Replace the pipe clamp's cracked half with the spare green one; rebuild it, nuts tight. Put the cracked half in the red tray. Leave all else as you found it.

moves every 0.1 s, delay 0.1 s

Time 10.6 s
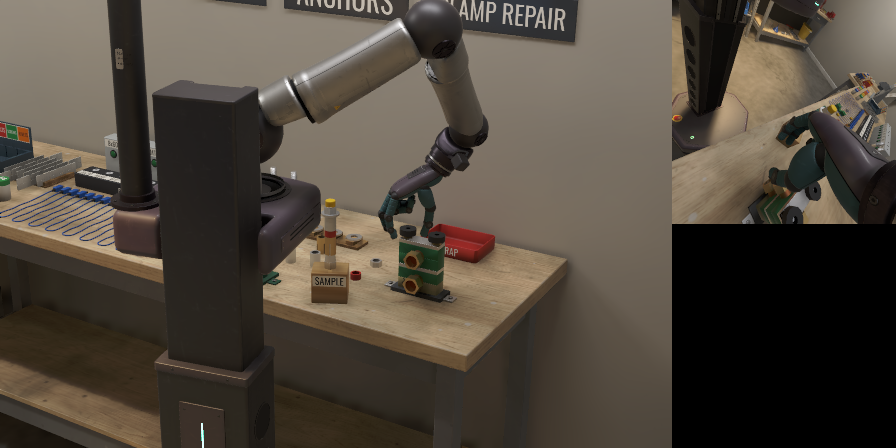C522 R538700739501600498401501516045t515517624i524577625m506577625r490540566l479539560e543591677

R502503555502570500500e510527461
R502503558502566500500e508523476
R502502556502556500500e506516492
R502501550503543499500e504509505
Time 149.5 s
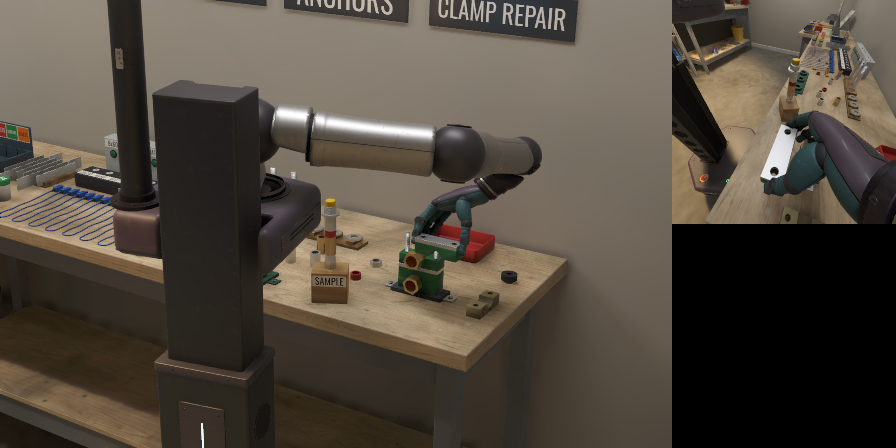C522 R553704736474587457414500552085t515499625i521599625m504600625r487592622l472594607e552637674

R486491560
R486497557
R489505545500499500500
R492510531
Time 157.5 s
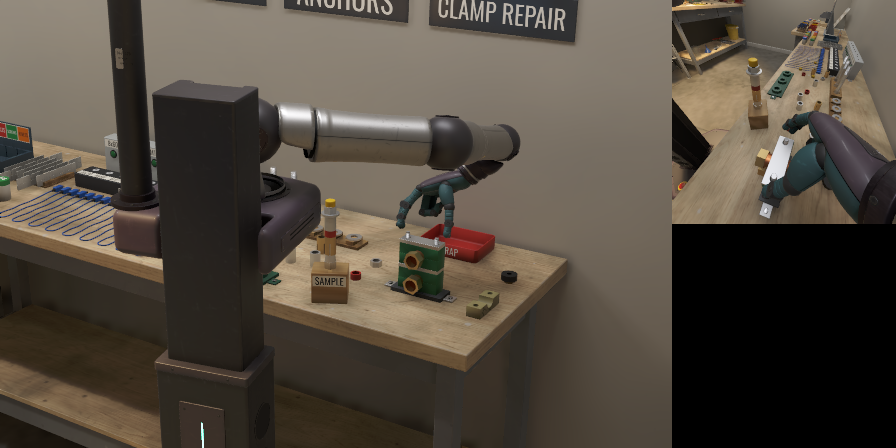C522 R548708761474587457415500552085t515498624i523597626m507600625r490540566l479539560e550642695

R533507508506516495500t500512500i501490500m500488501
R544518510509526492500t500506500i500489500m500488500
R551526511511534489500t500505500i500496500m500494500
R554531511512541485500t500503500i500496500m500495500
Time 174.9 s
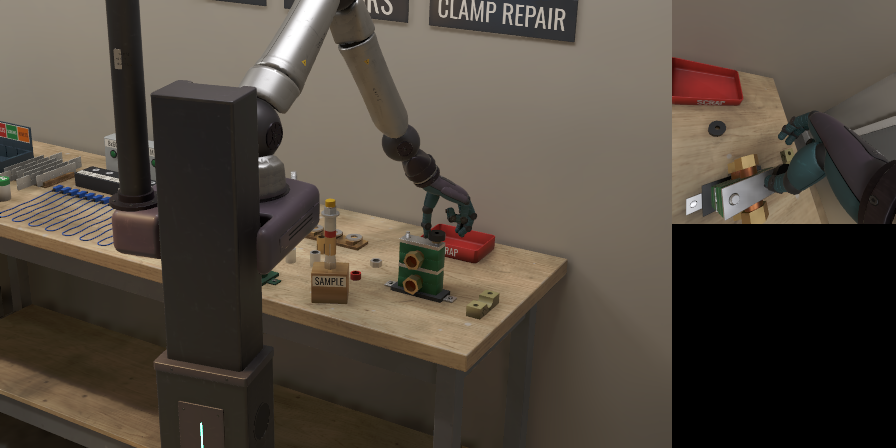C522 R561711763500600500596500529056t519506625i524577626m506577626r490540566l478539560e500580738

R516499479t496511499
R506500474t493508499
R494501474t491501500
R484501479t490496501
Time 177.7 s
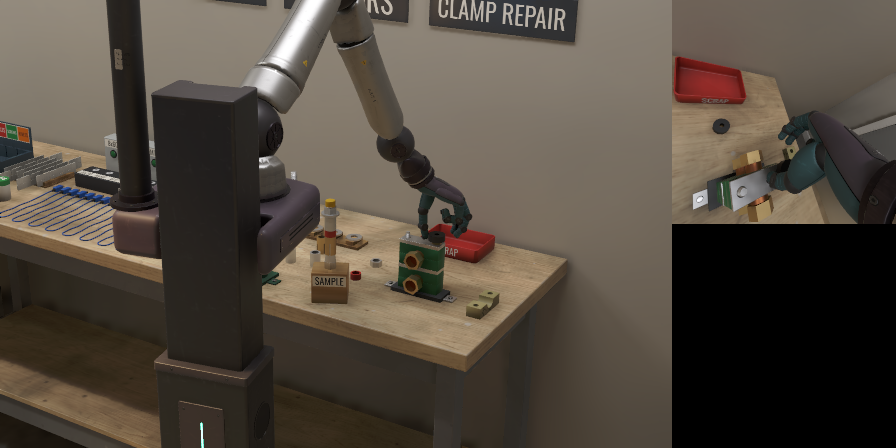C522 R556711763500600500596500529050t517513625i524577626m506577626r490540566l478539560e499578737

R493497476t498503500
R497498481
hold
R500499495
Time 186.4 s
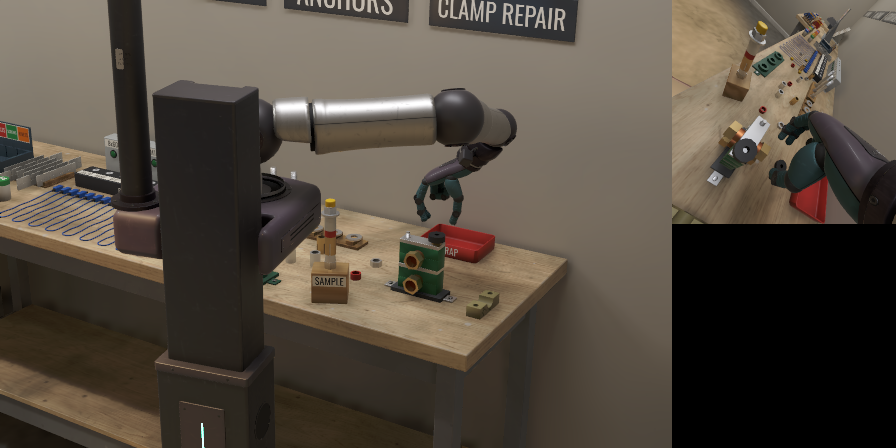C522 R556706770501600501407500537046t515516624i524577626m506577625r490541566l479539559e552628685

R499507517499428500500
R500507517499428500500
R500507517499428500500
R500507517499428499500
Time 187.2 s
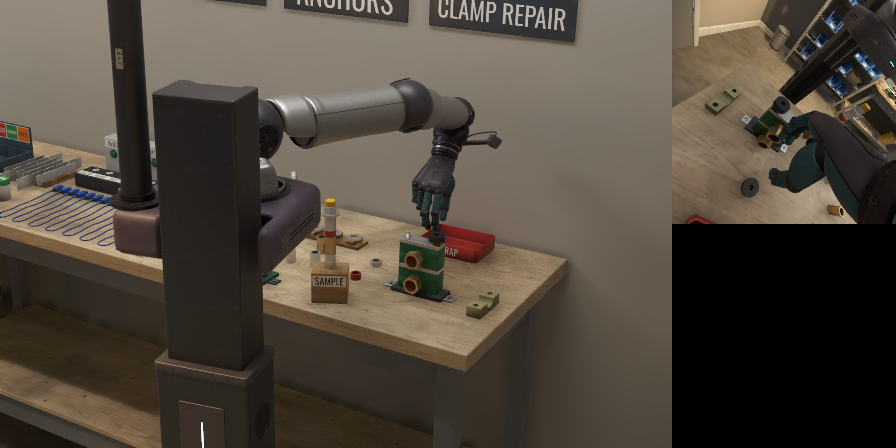C522 R557713782499600501471500404046t515516624i524577626m506577625r490541566l479539559e532633732

R502513516500427499500
R501515516500427499500
R501518515500428499500
R501522515500429500500
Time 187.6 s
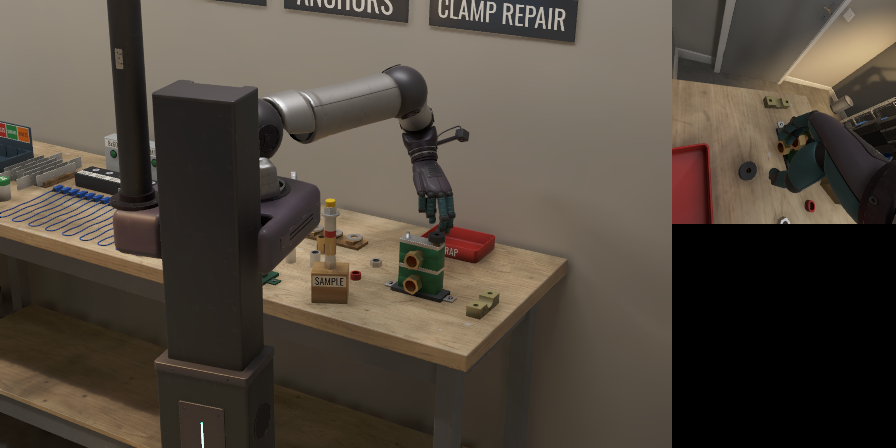C522 R558717788500600500548500412046t515516624i524577626m506577625r490541566l479539559e533626731

R500529512500434500500
R499535509500441500500
R499537505500459500500
R499535502500477500500
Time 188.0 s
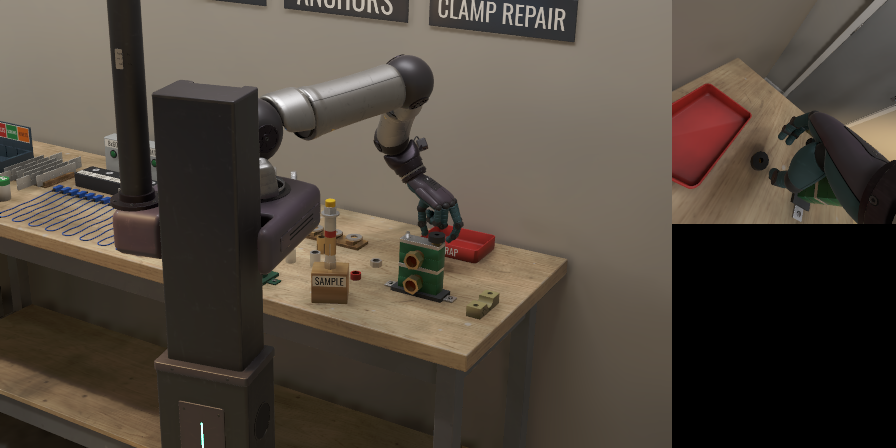C522 R558727792500600500593500464046t515516624i524577626m506577625r490541566l479539559e535623727

R499525500
hold
hold
hold
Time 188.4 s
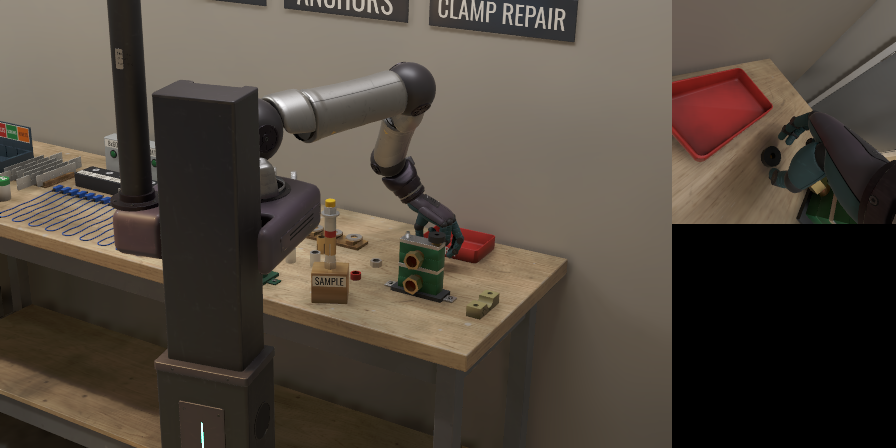C522 R558734792500600499597500477046t515516624i524577626m506577625r490541566l479539559e535626728

hold
R499507500
R500513501501500500500
R499518500
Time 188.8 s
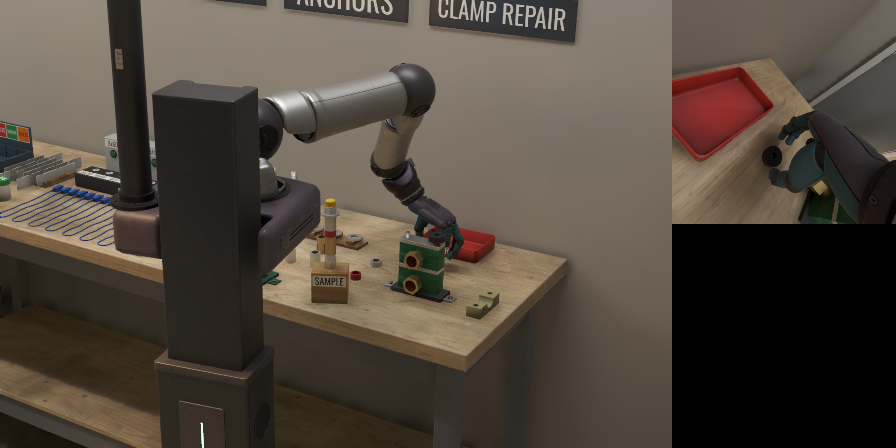C522 R558735792500600500597500477046t515516624i524577626m506577625r490541566l479539559e535626728

R499518500
R500512499
R500507499
hold
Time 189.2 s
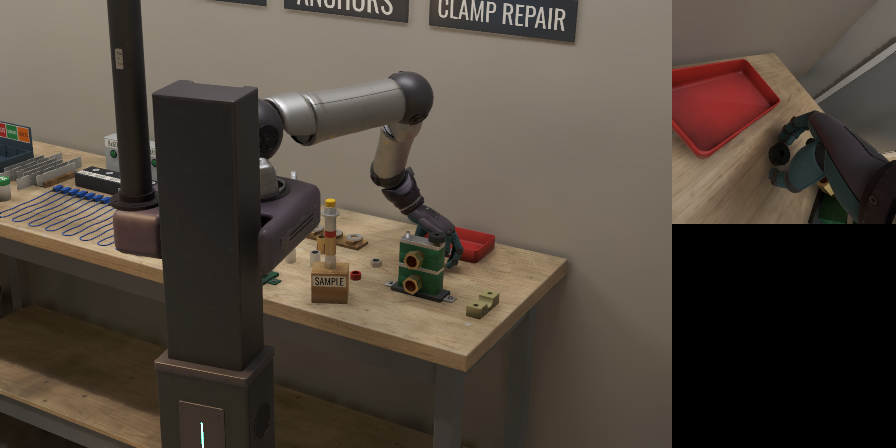C522 R558741792500600500597500477046t515516624i524577626m506577625r490541566l479539559e534631729

hold
hold
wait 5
Rt500510500i500495500m500495500
R500499499
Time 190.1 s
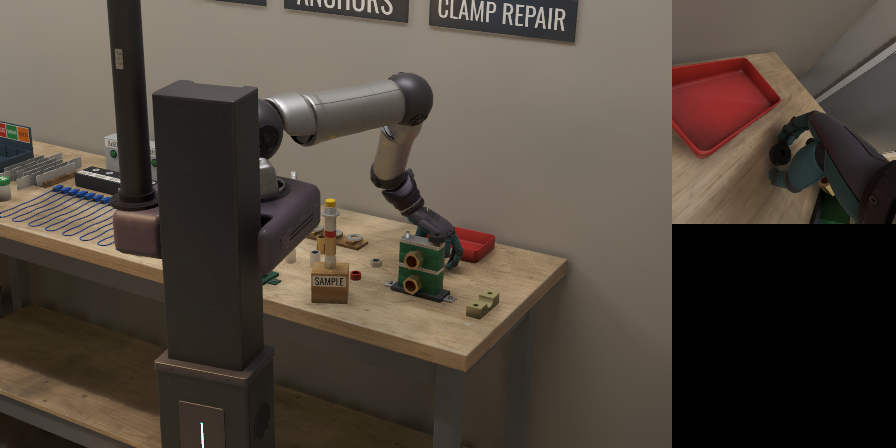C522 R558741792500600500597500477045t515516624i524577626m506577625r490541566l479539559e534631729

Rt500504500i500494500m500495500
Rt500503500i500494500m500495500
Rt500499500i500499500m500499500
Rt501513497i499494498m500494498r500500499l500500499
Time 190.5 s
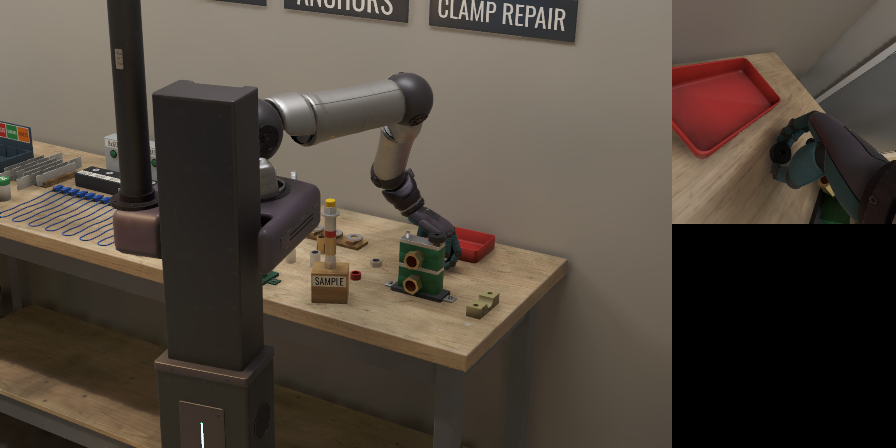C522 R558741792500600500597500477031t515524624i524570626m506570625r490541566l479539559e535631729

Rt503531489i498485495m500486494r500500497l501501498
Rt506543480i497478492m499479490l501500497
R500492500t505540482m499481492r500500497l501501497
R500480500t504533486i498481494m500484494r500500497
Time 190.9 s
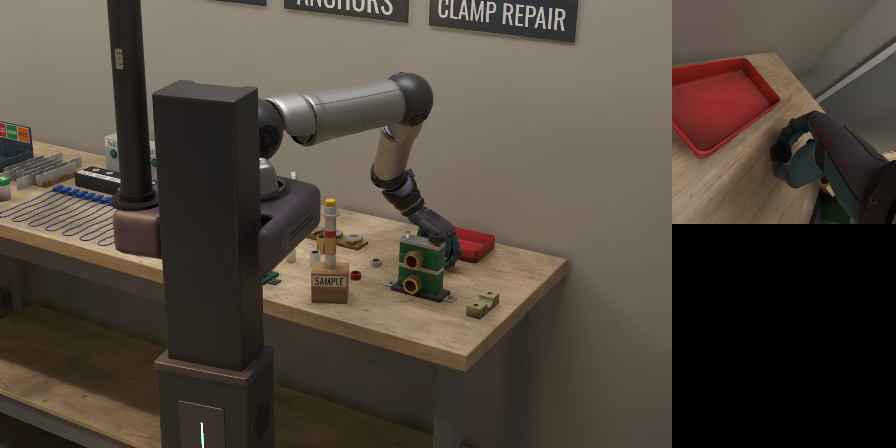C522 R558741792500600500597500477025t515528623i523569625m505568624r490541563l479539557e535631729

R499465499500495500500t503525491i499485496m501488496l500500498
R498452498500486500500t502520494i499489498m501491498r500500497l500500498e510462481
R498448496500471500500t501516496i499491498m500493498l500500498
R496453493500454500500t500511497i499493498m500494498r500501497l500501498
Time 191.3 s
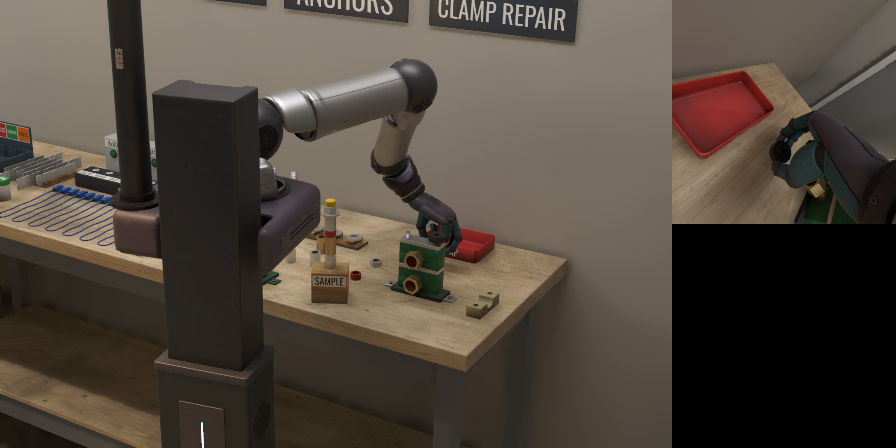C522 R558728792500600500599500490027t515527624i524570625m506569625r490540559l479540554e537620724

R494463490500441500500t500508498i499494499m500496499l500501498
R492471488500433500500t500508498r500501498e515457445
R490477487500430500500t501513497i499492499m500494498r500501499l500501499e512463445
R490480486500428500500t502520494i498489497m500490496e505465454
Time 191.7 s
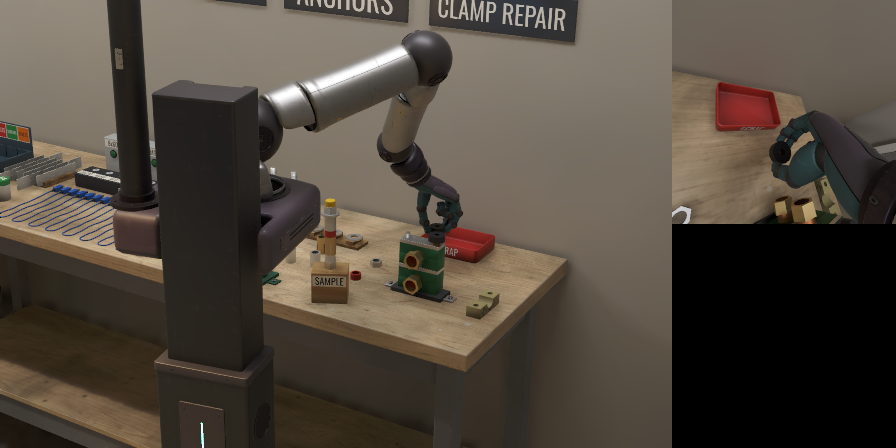C522 R557718790500600500584500554028t515526624i524569625m506569625r490542557l478541552e542605708

R489484486500431500500t502521494i498488497r500501499e493461476
R491486487501435500500i498488497m499490497
R492486489502440500500e469459526
R493485490502439500500e472472531
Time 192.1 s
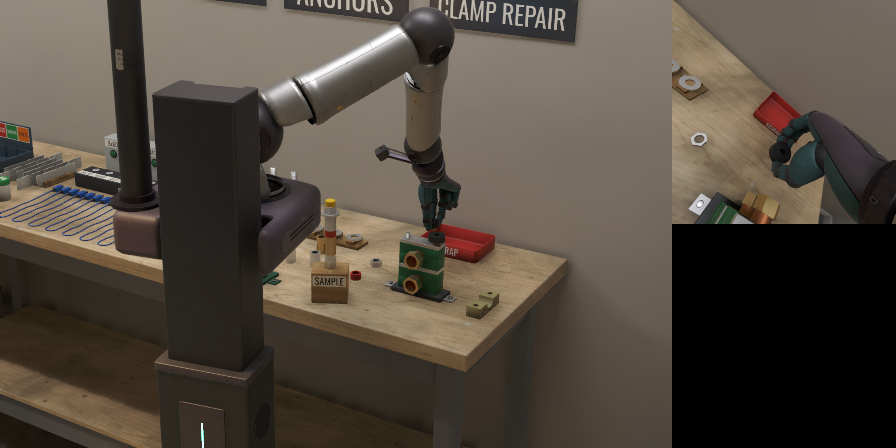C522 R554714786500600499527501596026t515527624i524569625m506568625r490542556l478542551e537592706

R492484488501435501500
R491486485499431501500t501519495i499489497m500492497
R490488483498429500500t501518495
R491489482498429500500i499490497
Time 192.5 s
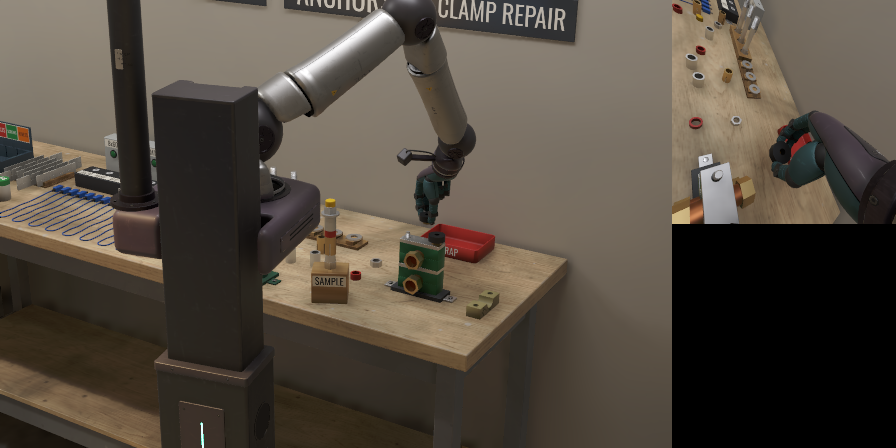C522 R551710783500600501466499594026t515526624i524569625m505568625r490543556l478542551e533589711

R490489483499429500500t501517496i499491498m501493498
R491490483499429500500t501516496
R490490484499428500500e494525530
R490490484499428500500t501515496i499492498m500494498e489522533
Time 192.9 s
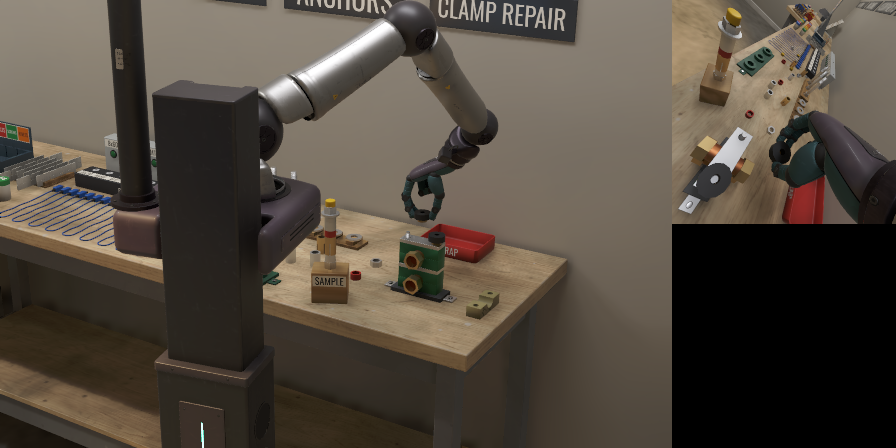C522 R548706777501600501406500534027t515526624i524569625m507568625r490543556l478542551e533597719

R489490484499428500500t501513497e484515533
R488490483499429500500t501512497i499493498m499495498
R487490482499429500500
R486493481499433500500t501511498i499494499
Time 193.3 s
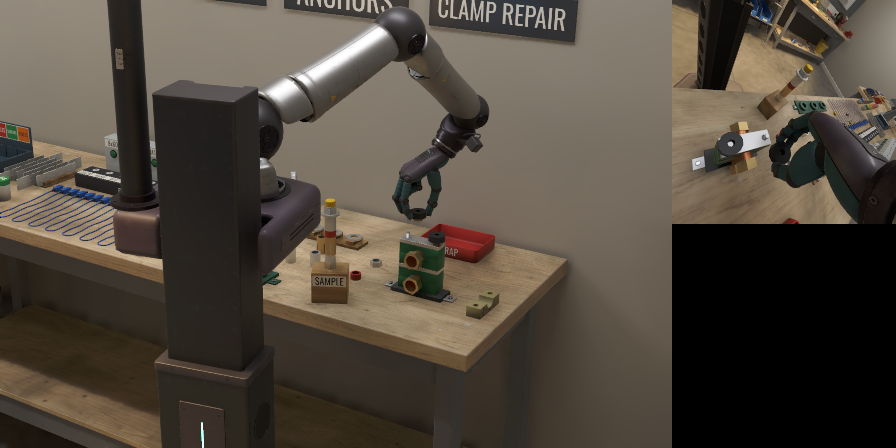C522 R545703772501600501406501467027t515526624i524569625m506568625r490543556l478542551e530600726

R485497480499438500500t501513497i498493499e491491505
R487502483499446500500t501515496i498492498m500494498e509500489
R490509487499456500500t501514496e524514479
R494510493500468500500t501513497i499493498m500495499e525520481
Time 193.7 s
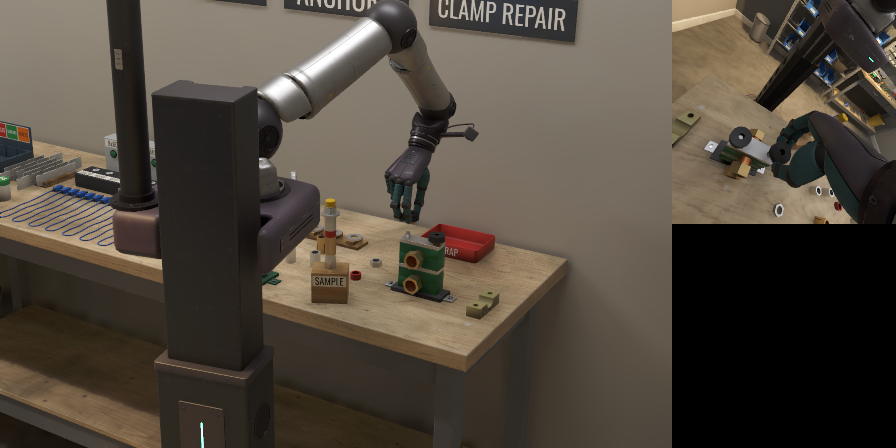C522 R541703766500600500451500413027t515526624i524569625m506568625r490543556l478542551e528598727

R497508498e517517488
Rt501515496i499491498m500494498
R499501500t500510498i500494499m501496499l500500499
hold
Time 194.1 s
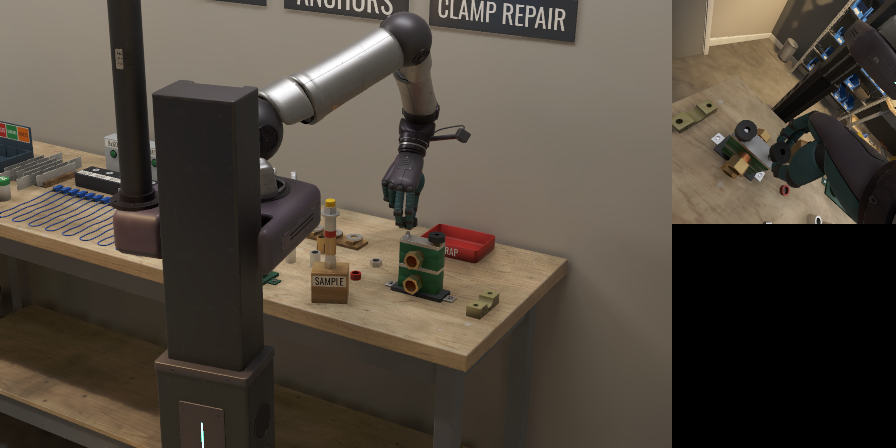C522 R540705765500600500465500406027t515526624i524569625m506568625r490543556l478542551e532602724

Ri499494499
Rt501509498
R499501500t501508498i499495499m500497499
R499505500t501507499l501500501
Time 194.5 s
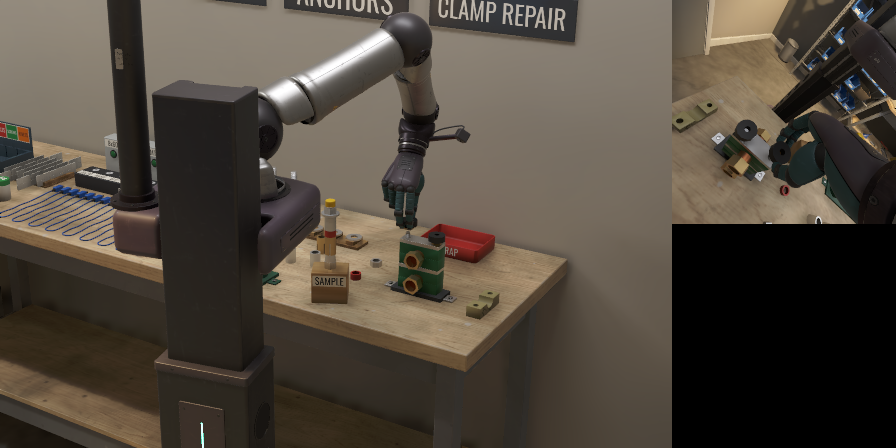C522 R540706765500600500465500406028t514526624i524569626m507569626r490543556l478542550e532602723

R499508501i499496499r500500501
R499511500
R499509500
R499506499t501507498m500498499l500500501
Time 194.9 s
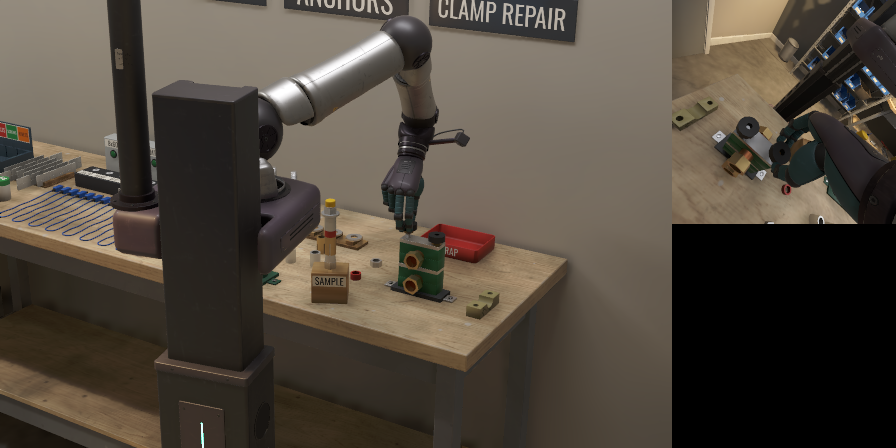C522 R540709766500600500465500406028t514525625i524569626m507569625r490543557l478542551e533604725

Rr500500501
Rm500497499
Rt501511498i499494499m500495499
Rt502517496i499491498m499492498
Rt503524493i499487497m499489497r500500499
R500501499500503500500t503522494i499488497m500490497l500500499
R500501499500508500500t503519494i498490497m500492497r499500498
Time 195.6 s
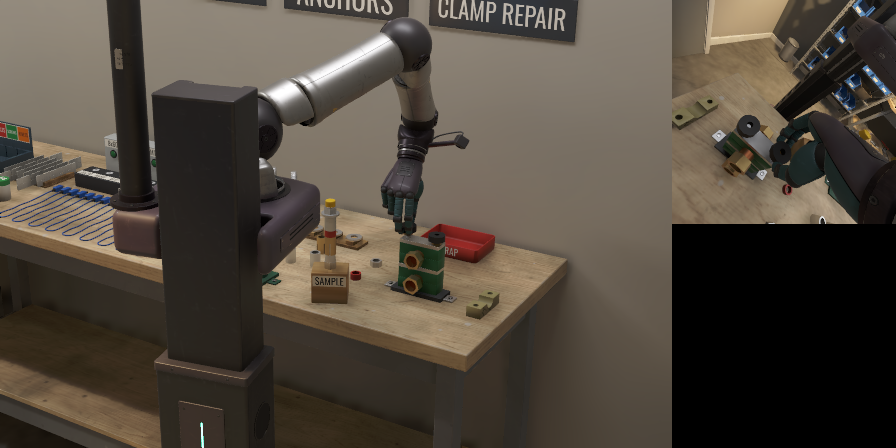C522 R540709766500600500465500406026t514527624i524568625m506568625r490543557l478541552e533605725

R500501499500519500500t502516496i498492498m500493498
R501501499500532500500t502513497i499493498m500495498r500501499
R501501499501546500500t502512497
R501501499501558500500t502511497
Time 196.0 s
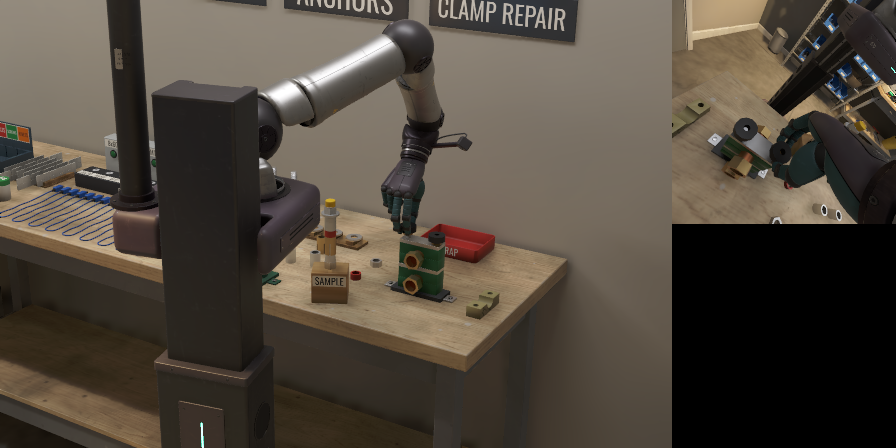C522 R540709766500600500450500413027t514527624i524569625m506568625r490543556l478541551e534605723

R501500498500566500500t503512497
R501500499500570500500t503515496i498492498m500493498
R501500499500572500500t504520495i498490498m500491498
R501500499500573501500t504521494i498489497m499490497
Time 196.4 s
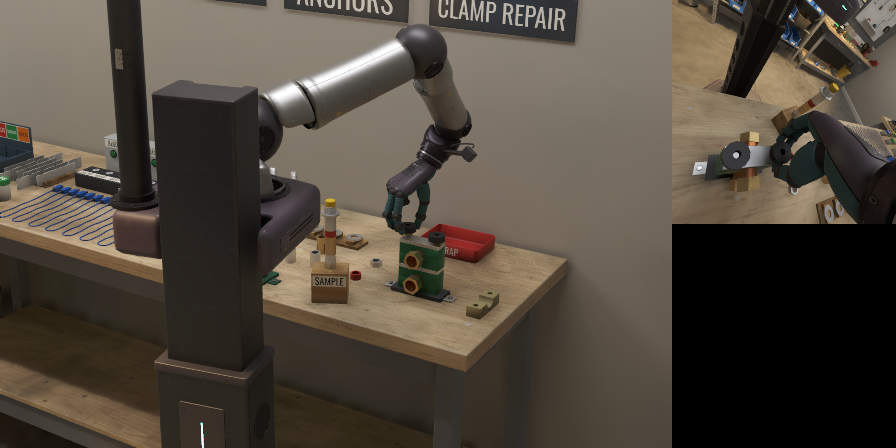C522 R540709766501600500405501470027t514526624i524569625m506568625r490543556l478541551e541604710

R501500498501574501500
R500500498501574501500t503519494m500492497
R500500498500574500500t502518495i498490498m500493498
R500500498500574500500t502517495
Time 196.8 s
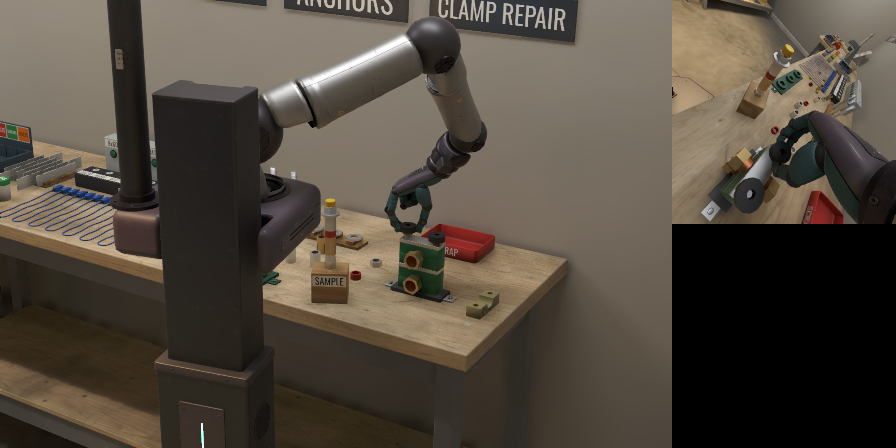C522 R540709766500600500407500537026t515527624i524569625m506568625r490543556l478541551e543598698

R500500498500574500500i499491498m500494498
R500500498501574500500t501516496
R499500498501573500500i499492498m500495499
R499500498500573500500t501516496m500496499
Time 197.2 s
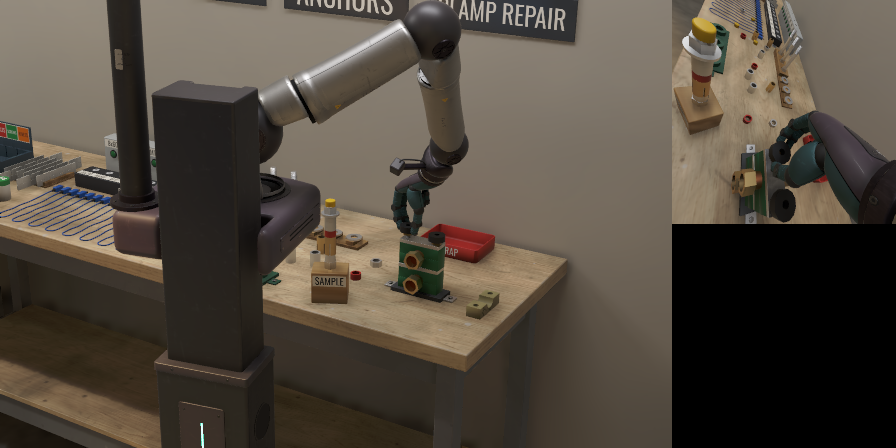C522 R540709765500600500472500596027t515525624i524568625m506567625r490543556l478541551e541588685

R499500498500573500500t501516496i499493499
R499500498500573500500t501515497i499494499m500497499e502506512
R499500498500569499500t501514497i499495499
R499500498499563499500t502513497i499496499m500498499e502513530
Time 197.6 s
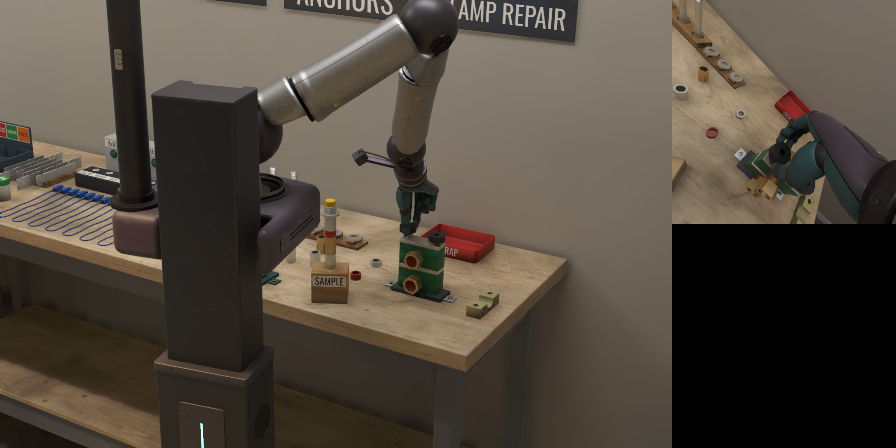C522 R540709765499600500539500592027t514525624i524567625m506567625r490543556l478541551e540588685

R499500498499552499500t502510498i499497500m500499500
R499500499499539499500t502509498i499498499m500499500
R499500499500526499500t502508498m500499500r500499501
Rl501500501
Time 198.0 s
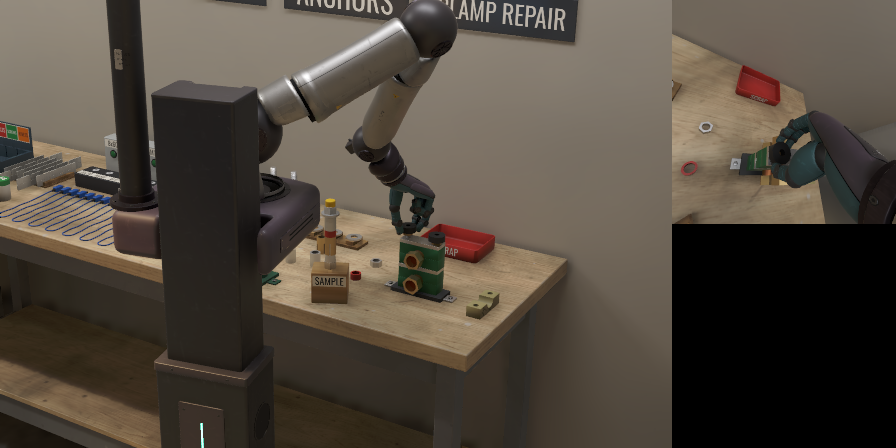C522 R540709765499600500585501553028t514525624i524568626m506568625r490543556l478541551e540591694

Rt502510498i499496499m500498499r500499501
Rt502515497i499493499m500495499
R500500499500501500500t503522494i499490498m500492497
Rt503523493i499489497r499501499
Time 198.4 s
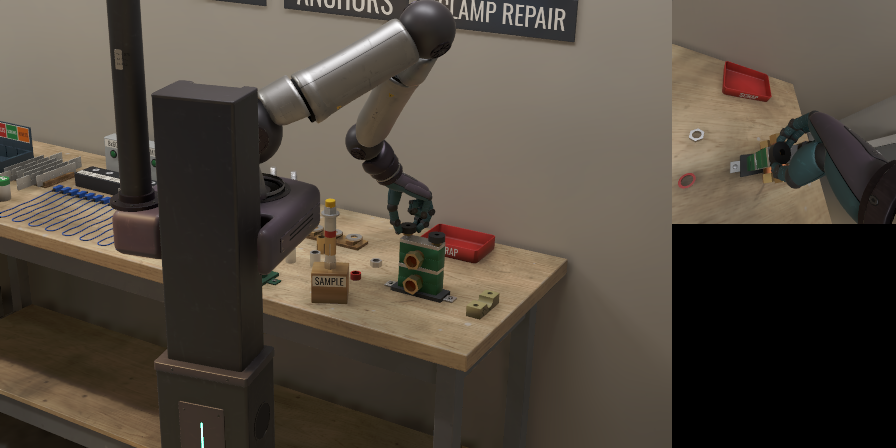C522 R540709765500600500591500542027t515525624i524569625m506568625r490542557l478541552e540592697

Rt503520494i498491497m500493497l500500499
Rt501510498i499495499m500497499
Rt500499500i500500501m500500501r501499501l500500501
Rt500498500i500502500m500502500r501499501l500500501
Rt500496500i500504500m500504500
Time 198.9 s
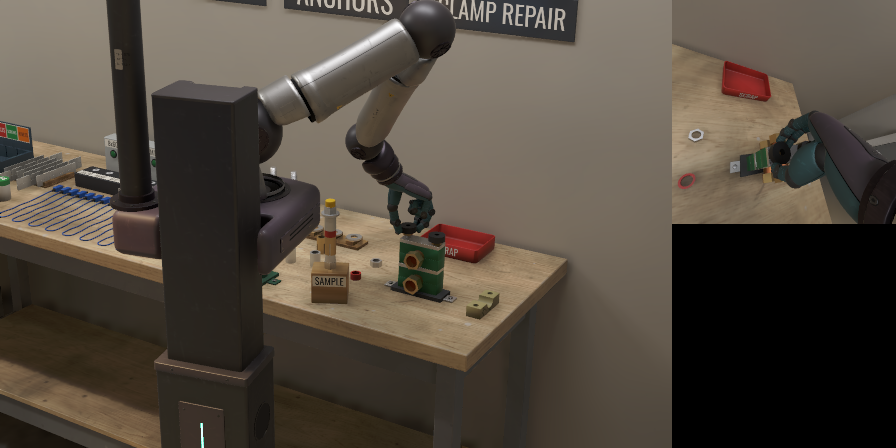C522 R540709765500600500591500542030t514524624i524569626m506568626r490542557l478541552e540592697

Rt500492500i500509500m500510500r500500502l500500501
Rt501492500i500507500m500508500r500499504l501499503
Rt501495500l500499503
Rt500499500r499500504l501498505
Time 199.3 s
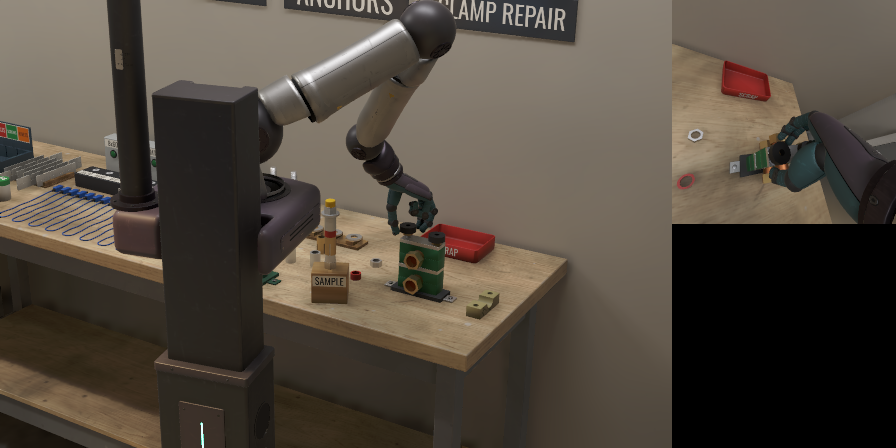C522 R540709765500600500591500542046t515516624i524577625m506577625r491541561l478541555e540592697

Rr499500503
hold
R499499500r500500502l500500502
R500498501
R500497501r500500501
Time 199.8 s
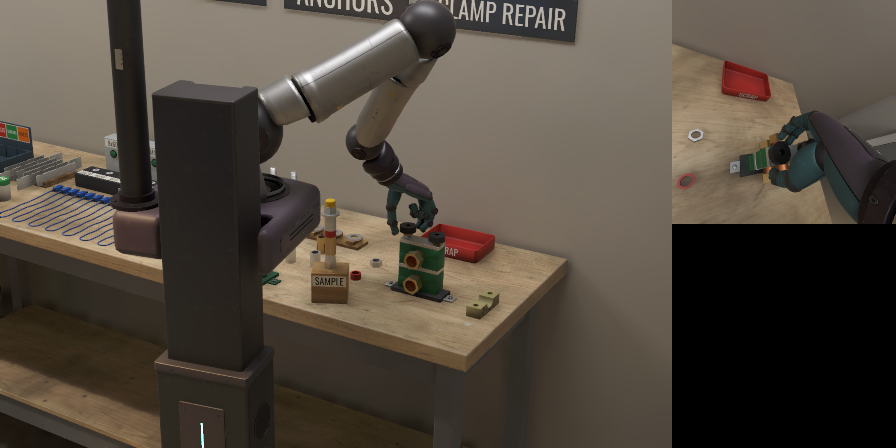C522 R540709765500600500591500542046t515516624i524577625m506577625r490541565l479539559e540592697

Rr500499501
hold
hold
hold
R503501503
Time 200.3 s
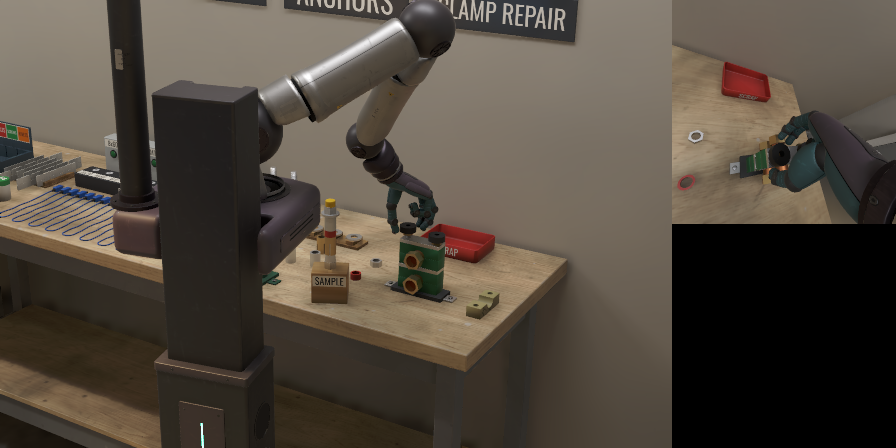C522 R540709765500600500591500542046t515516624i524577625m506577625r490540566l478539560e540591697

R507502507
R508502513
R508501517
R512500519t501503500e501507509
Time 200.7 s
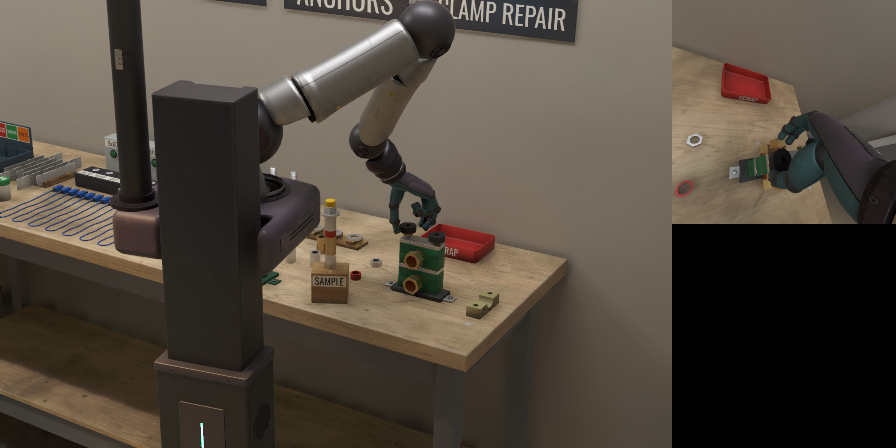C522 R542710769499600500591500542050t514512624i524577625m506577625r490540566l478539560e540592699

R517500517e502507506
R522500510t501508500e503506500
R525500501t499511500e503503494
R523500490t496511499e503499488
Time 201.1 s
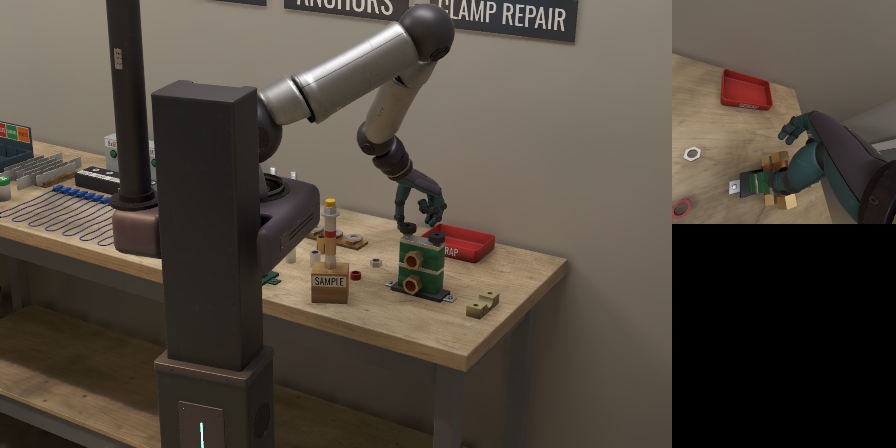C522 R546710773499600500591500542051t519511625i524577625m506577625r490540566l478539560e540594700

R518500480t494509499e503497483
R509500474t491504499e502495482
R497500473t491498500e502496483
R486500479t493494500
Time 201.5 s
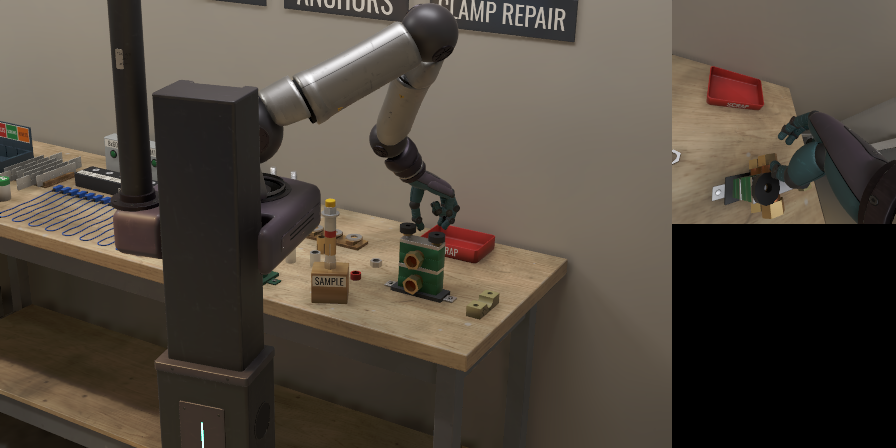C522 R552710767500600500591500542037t514525623i524577625m506577625r490540566l478539560e541593695

R479500487t497492500
R475500498t499492501
R476500508t502493501
R483500517t504494501
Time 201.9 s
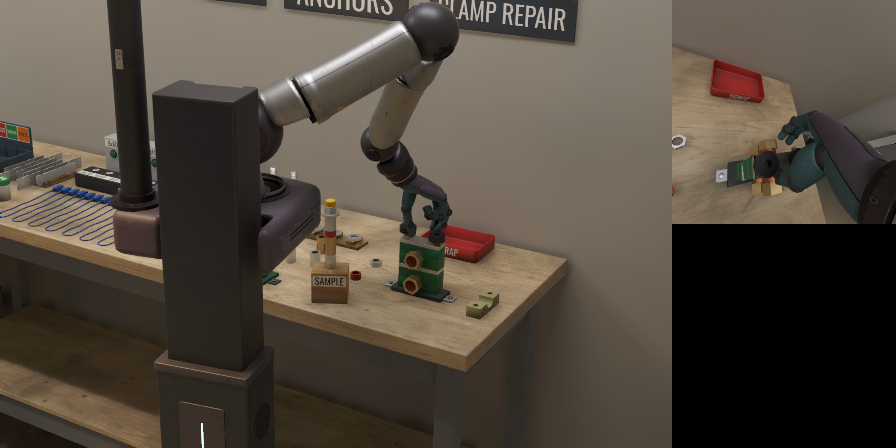C522 R546710765500600500591500542045t507517624i524577625m506577625r490540566l478539560e541592695

R490500523t508496501
R501499524t510500501e499507515
R512499521t511505501e501507509
R521499513t508510500e502505501
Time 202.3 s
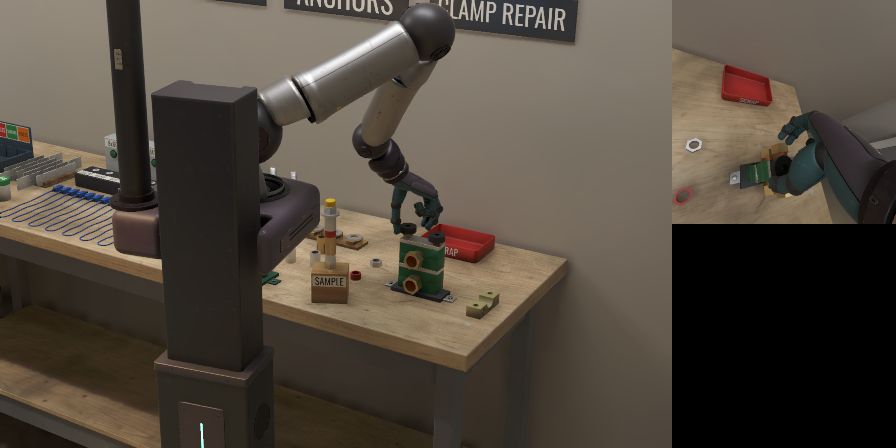C522 R543710771499600500591500542056t513506624i524577625m506577625r490540566l478539560e540593699

R525499502t504512500e503503494
R524499490t500513499
R518499481t496511499
R509500475
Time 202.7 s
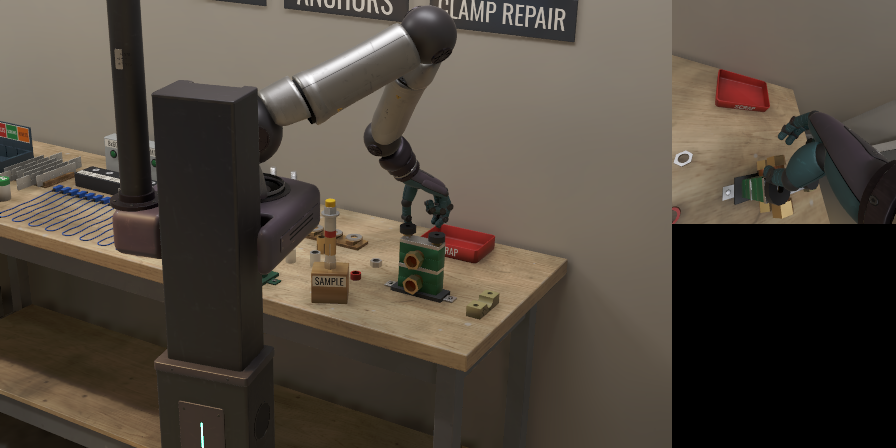C522 R550710772500600500591500542040t524522624i524577625m506577625r490540566l478539560e541594698

R498501474t491500500
R487501478t490495501
R479501486t492490502
R475501497t495487502e500502505
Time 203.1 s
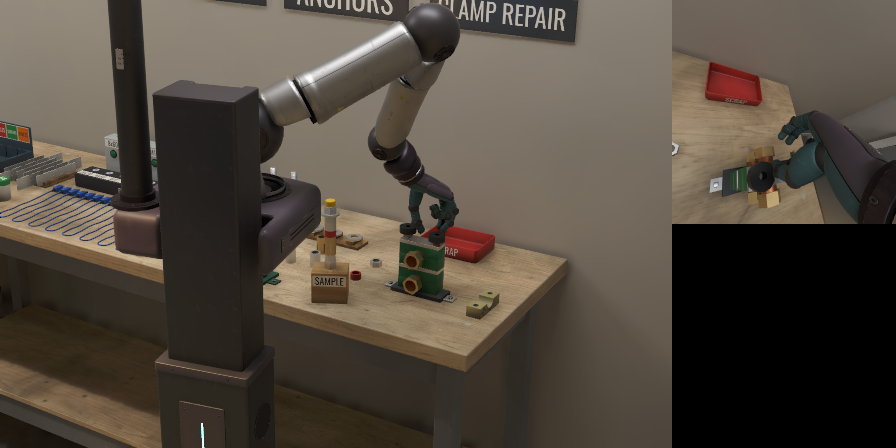C522 R550710765500600500591500542034t514528623i524577625m506577625r490540566l478539560e541593694

R475501508t499487501e500505512
R481500517t503489501e499507517
R489500523t507493501e498507519
R502499524t510498501e498506516
